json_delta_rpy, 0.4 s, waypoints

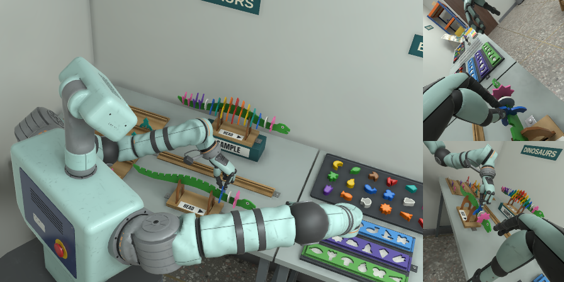R 500 -236 172, -32 32 -89, 41 89 17, 81, tips 13 -10 103, 18 89 104, 3 90 105. L 503 18 125, 0 -4 -100, -49 87 -3, 0, tips 13 -31 105, 14 -44 106, 5 -37 56. Base. Camera -416 -812 1354, 54 53 -65, 74 -67 7

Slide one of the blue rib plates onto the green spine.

{"right": {"position": {"x": -0.2, "y": 0.7, "z": 0.2}, "rotation": {"roll": -0.1, "pitch": -0.3, "yaw": -0.1}, "thumb": {"thumb_x": 0.0, "thumb_y": 0.1, "thumb_z": 0.0}, "index": {"index_x": 0.0, "index_y": -0.1, "index_z": 0.0}}, "left": {"position": {"x": 0.0, "y": 0.7, "z": -4.3}, "rotation": {"roll": -0.2, "pitch": -0.1, "yaw": 0.1}, "thumb": {"thumb_x": 1.6, "thumb_y": -6.7, "thumb_z": -1.9}, "index": {"index_x": 1.1, "index_y": 6.2, "index_z": -1.8}, "middle": {"middle_x": 0.0, "middle_y": 0.0, "middle_z": -0.1}}, "base": {"forward": 0.4, "left": 0.2, "turn_left": 0.0}}
